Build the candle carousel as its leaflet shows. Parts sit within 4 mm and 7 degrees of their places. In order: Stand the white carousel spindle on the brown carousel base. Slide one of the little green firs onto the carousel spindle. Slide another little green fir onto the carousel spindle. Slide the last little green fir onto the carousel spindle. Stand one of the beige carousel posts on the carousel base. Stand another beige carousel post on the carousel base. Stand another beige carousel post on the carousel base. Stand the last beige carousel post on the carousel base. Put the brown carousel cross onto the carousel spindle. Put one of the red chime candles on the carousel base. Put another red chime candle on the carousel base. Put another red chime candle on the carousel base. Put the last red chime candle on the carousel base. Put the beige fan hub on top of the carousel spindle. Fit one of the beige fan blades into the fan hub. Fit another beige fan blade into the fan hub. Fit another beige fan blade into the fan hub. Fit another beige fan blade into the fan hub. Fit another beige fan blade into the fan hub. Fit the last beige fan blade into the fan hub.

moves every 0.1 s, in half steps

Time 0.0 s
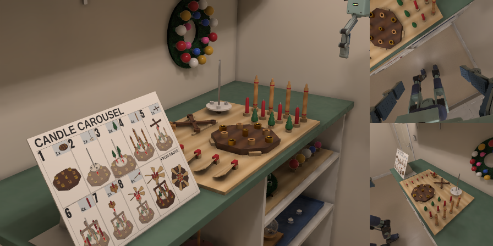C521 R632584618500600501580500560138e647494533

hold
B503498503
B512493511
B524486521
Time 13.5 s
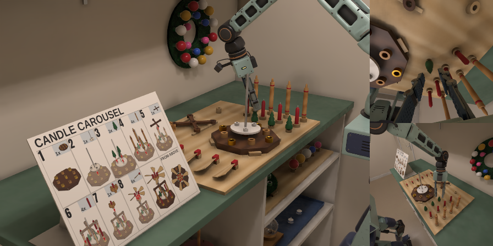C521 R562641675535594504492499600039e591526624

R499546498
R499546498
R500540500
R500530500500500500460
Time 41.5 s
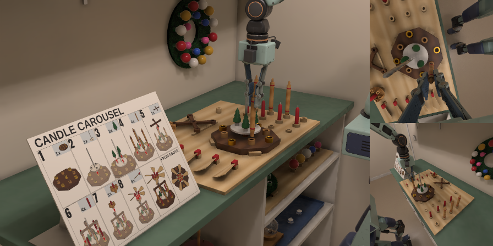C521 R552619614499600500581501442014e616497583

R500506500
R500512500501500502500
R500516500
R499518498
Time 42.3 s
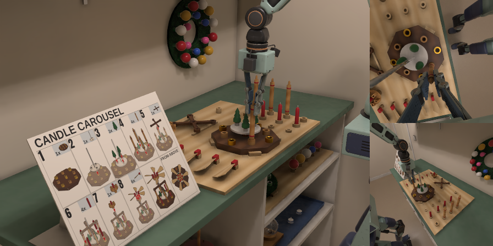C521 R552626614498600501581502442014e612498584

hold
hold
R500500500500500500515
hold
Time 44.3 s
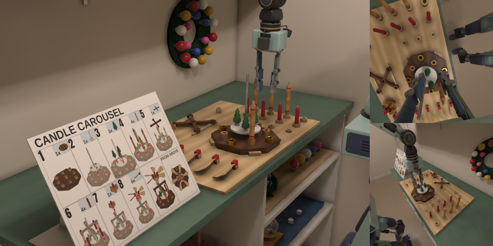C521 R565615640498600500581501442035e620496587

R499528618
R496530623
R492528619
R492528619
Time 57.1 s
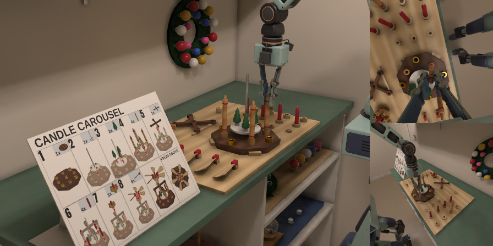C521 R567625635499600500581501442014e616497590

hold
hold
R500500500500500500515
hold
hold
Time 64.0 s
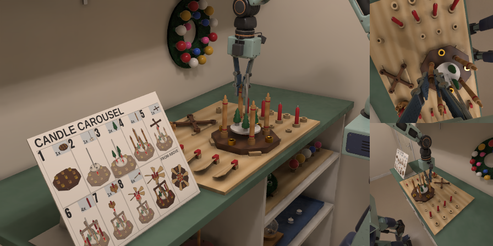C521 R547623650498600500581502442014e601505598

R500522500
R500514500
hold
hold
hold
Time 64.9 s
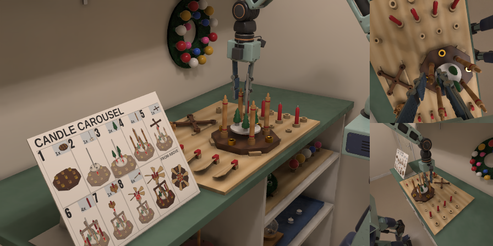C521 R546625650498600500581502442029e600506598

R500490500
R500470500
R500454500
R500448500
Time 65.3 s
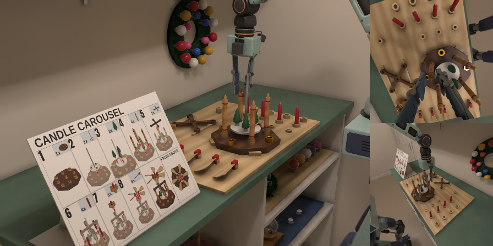C521 R547619650498600500581502442029e602505597

R496450501500498500503
R491452505500494500500
R478464514500486500500
R463492522499480498500
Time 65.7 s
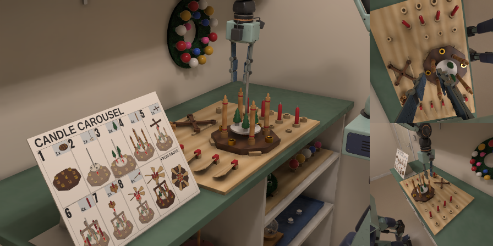C521 R544609651498600501584502446032e604503596

R445526532499470498500
R436556540502462499500
R432572546503456500500
R427576550501454502500
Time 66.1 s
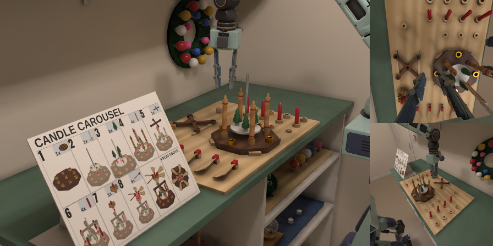C521 R533617658499600500594501467032e591514605

R426576552501454502500
R424574553501456502500
R424570553501460502500
R430566551501468502500
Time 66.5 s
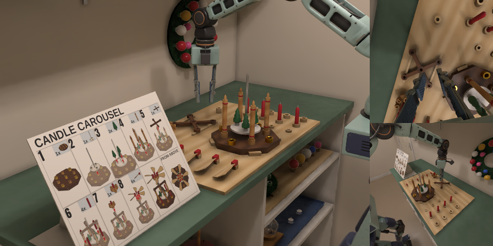C521 R514635671500600500600500504032e578536618

R443554542503478503500
R460536527503486503500
R479516513
R491506505
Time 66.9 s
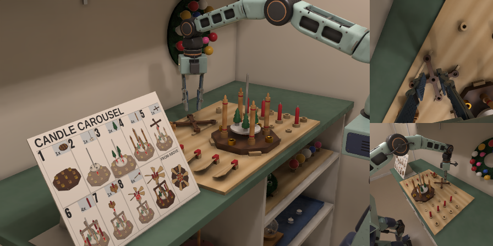C521 R506643677500600501599500516032e573552624

hold
hold
hold
R498522501
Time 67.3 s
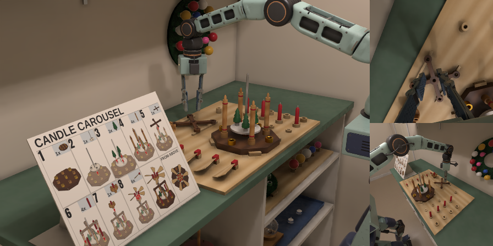C521 R505644677499600501599501515032e573552624

R498546501
R498552501
R498540501500500500467
R500524500
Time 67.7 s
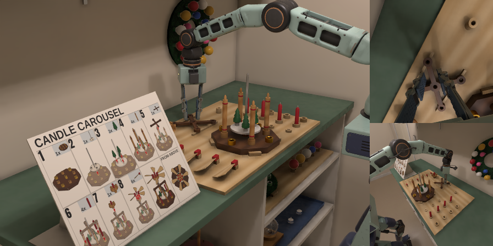C521 R505652678499600501599501515032e571557625

hold
hold
hold
hold
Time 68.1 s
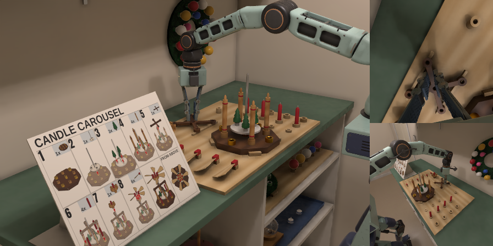C521 R505654678499600501599501515013e571557625

R500496500
R500476500
R507456502
R528442508
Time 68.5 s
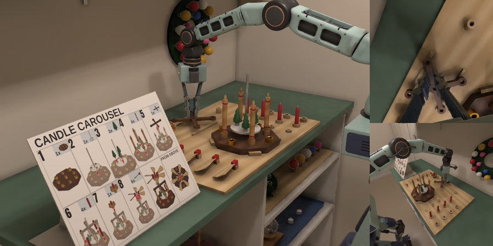C521 R505649678499600501599501515013e572554625

R554438514
R581436522
R597438526
R603440527
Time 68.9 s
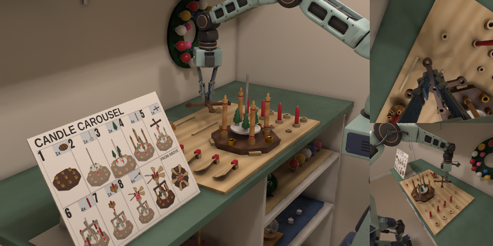C521 R521636682499600501599501515013e582536624

R603440521e568426502
R600438511e568430493
R595438499499498498500e564432479
R575440474
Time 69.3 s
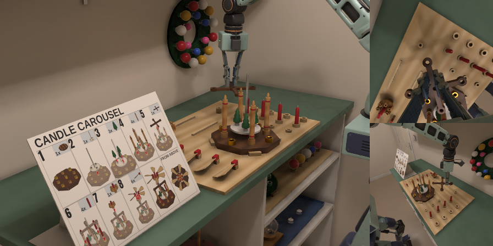C521 R544623685498600501599502516013e597519622

R557438450
R536434426
R520430411
R508430403
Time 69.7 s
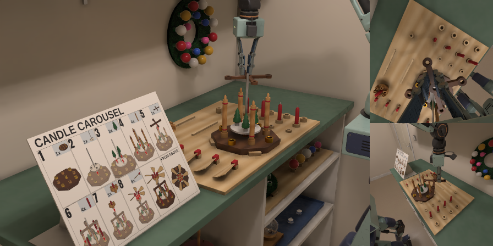C521 R553608670498600502599501516013e608505608

R500430399
R488434401
R478440405
R475462423
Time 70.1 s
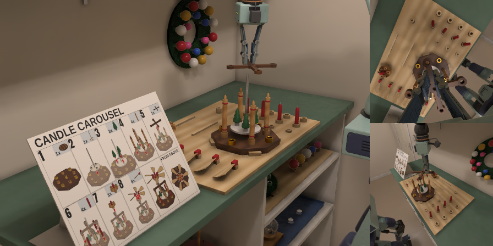C521 R551594648499600501599501516013e617498594

R477486443
R485510471
R494522490
R497518497
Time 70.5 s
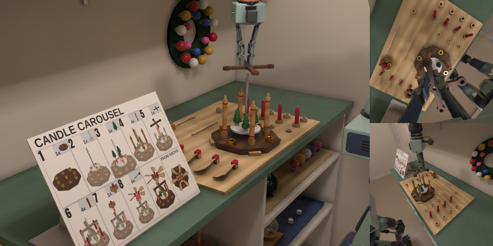C521 R548594640499600501599501516013e617497592

hold
hold
hold
R498506501
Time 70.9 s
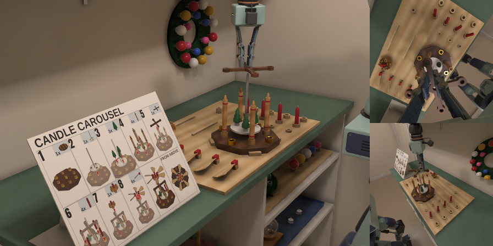C521 R548595640499600501599501516013e617497592

R498512501
R498518501
R500524500
R500542500
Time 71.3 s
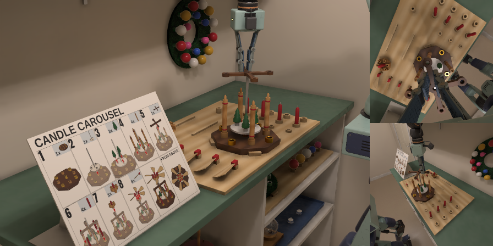C521 R548600641499600501599501516013e616498593

R500558500
R500562500
R500554500
R500542500
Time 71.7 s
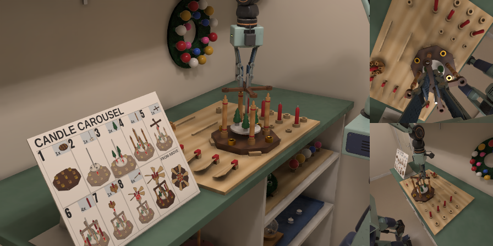C521 R548613641499600501599501516013e611500596

R500530500
R500526500
R500524500
R500514500
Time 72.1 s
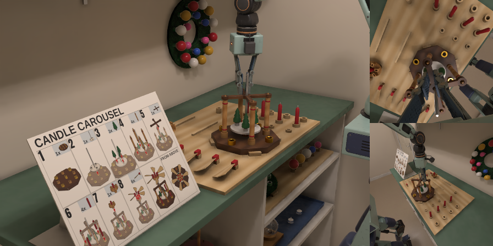C521 R547618641499600501599501516013e609501597

hold
hold
R500500500
R500500500498500501513
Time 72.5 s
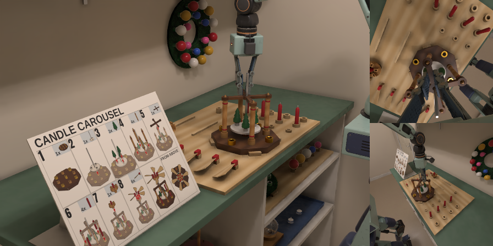C521 R547618641499600501599501516013e609502597

hold
R500500500500500500500
hold
R500498500
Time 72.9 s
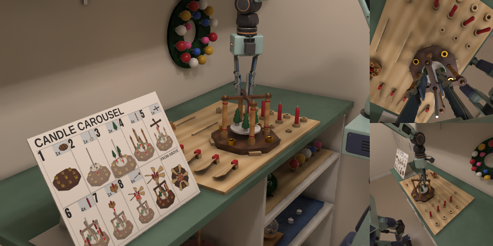C521 R548618641499600500599501516026e609502597

R500480500
R500460503500500500506
R501452507500496500500
R505456517497490500500
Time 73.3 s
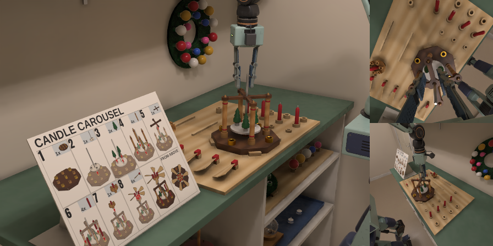C521 R548610642499600500598501518032e612500596

R507476539493482498500
R510500560492476497500
R513524584490466495500
R516540600488458495500
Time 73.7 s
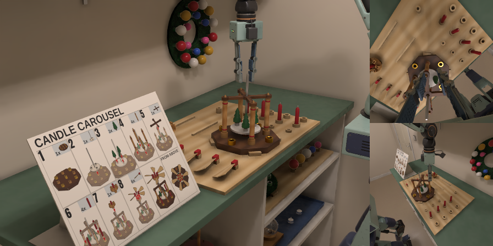C521 R550611657502600493592500539032e608504604

R518550606488454495500
R520556608489452494500
R519558603491456492500
R517560602492458491500
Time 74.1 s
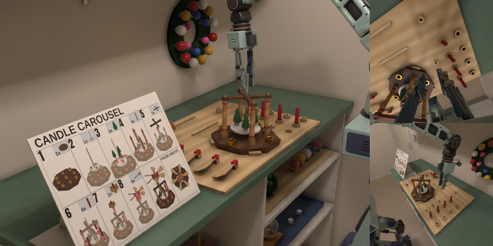C521 R555623680512598486574501568032e600520625

R518556596495464494500
R518552588498472494500
R513538566499482496500
R506522540502490499500
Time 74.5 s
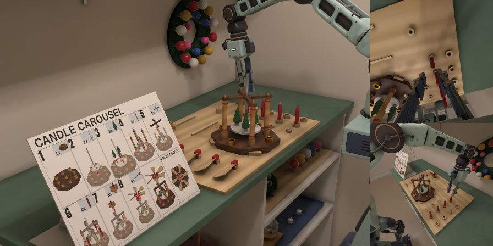C521 R558633697519597485560501580032e596538639

R502508517
hold
R500500500500500500500
hold
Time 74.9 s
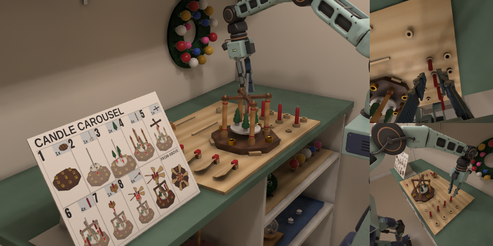C521 R558634698519597486559500581032e595540640

hold
R499526498
R497550500
R498556501
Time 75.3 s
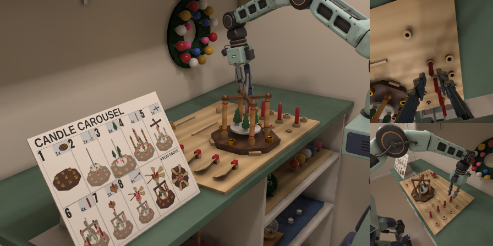C521 R558641698519597486559500581032e595543641

R500546500500500500478
R502526499
R500508500
hold
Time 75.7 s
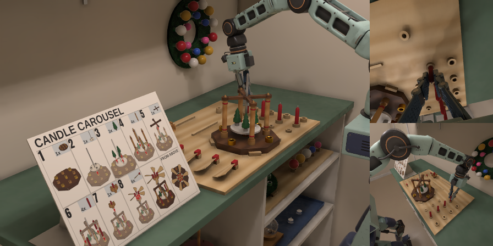C521 R558646698519597486559500581013e594546642

R500500500501500502495
hold
R500496500
R500478500
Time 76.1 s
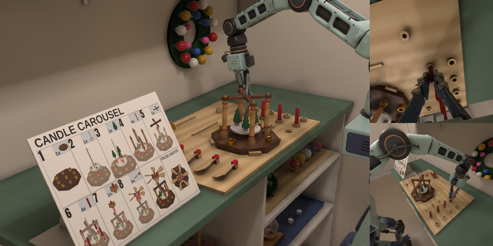C521 R558645698518597486559500581013e594545642

R500458500
R498444494
R493442483499500498500
R479450457
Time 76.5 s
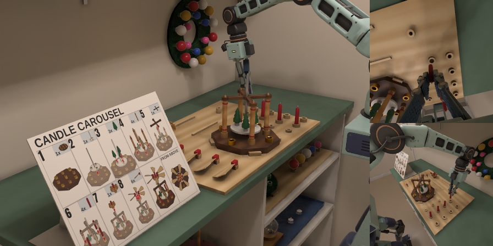C521 R557633695518597486559500581013e595539639

R464462431
R454472410
R446480396
R444486390
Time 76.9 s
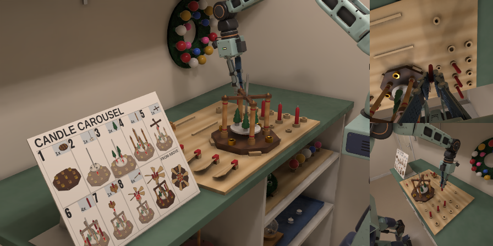C521 R546628675519597487559500581013e592529628

R442490388
R444498390
R447504397
R455514415
